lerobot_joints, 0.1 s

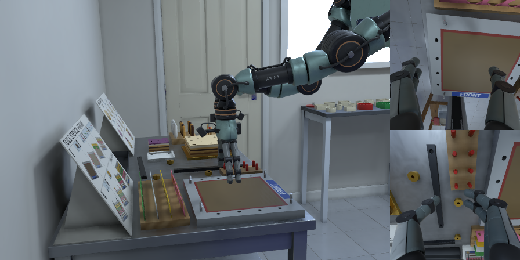R joints 24 7 71 7 -95 -92, 545 -296 102, 0 0 -100, 0 100 0, 46, tips 0 -38 146, 12 25 147, -12 25 147. L joints 50 -18 28 -11 -80 106, 619 52 128, 0 0 -100, 0 -100 0, 126, tips 0 75 145, 12 -74 147, -12 -74 147. Torso joints 932. Base. Camera 870 1042 450, -16 -97 -20, -98 17 -3
{"right_j1.pos": 23.7, "right_j2.pos": 7.3, "right_j3.pos": 70.8, "right_j4.pos": 6.8, "right_j5.pos": -94.6, "right_j6.pos": -92.4, "right_grip.pos": 36, "right_thumb_x.pos": 0.0, "right_thumb_y.pos": -38.0, "right_thumb_z.pos": 145.9, "right_index_x.pos": 11.5, "right_index_y.pos": 24.8, "right_index_z.pos": 147.0, "right_middle_x.pos": -11.5, "right_middle_y.pos": 24.8, "right_middle_z.pos": 147.0, "left_j1.pos": 50.1, "left_j2.pos": -17.6, "left_j3.pos": 28.2, "left_j4.pos": -11.4, "left_j5.pos": -79.9, "left_j6.pos": 105.7, "left_grip.pos": 100, "left_thumb_x.pos": 0.0, "left_thumb_y.pos": 75.2, "left_thumb_z.pos": 145.4, "left_index_x.pos": 11.5, "left_index_y.pos": -74.1, "left_index_z.pos": 146.5, "left_middle_x.pos": -11.5, "left_middle_y.pos": -74.1, "left_middle_z.pos": 146.5, "t1.pos": 932.0, "forward.pos": 0.0, "left.pos": 0.0, "turn_left.pos": 0.0}

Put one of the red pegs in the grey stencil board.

{"right_j1.pos": 23.6, "right_j2.pos": 7.3, "right_j3.pos": 71.4, "right_j4.pos": 6.8, "right_j5.pos": -95.0, "right_j6.pos": -92.3, "right_grip.pos": 22, "right_thumb_x.pos": 0.0, "right_thumb_y.pos": -26.0, "right_thumb_z.pos": 145.9, "right_index_x.pos": 11.5, "right_index_y.pos": 18.8, "right_index_z.pos": 147.0, "right_middle_x.pos": -11.5, "right_middle_y.pos": 18.8, "right_middle_z.pos": 147.0, "left_j1.pos": 50.0, "left_j2.pos": -17.6, "left_j3.pos": 28.4, "left_j4.pos": -11.4, "left_j5.pos": -80.0, "left_j6.pos": 105.7, "left_grip.pos": 100, "left_thumb_x.pos": 0.0, "left_thumb_y.pos": 75.2, "left_thumb_z.pos": 145.4, "left_index_x.pos": 11.5, "left_index_y.pos": -74.1, "left_index_z.pos": 146.5, "left_middle_x.pos": -11.5, "left_middle_y.pos": -74.1, "left_middle_z.pos": 146.5, "t1.pos": 932.0, "forward.pos": 0.0, "left.pos": 0.0, "turn_left.pos": 0.0}
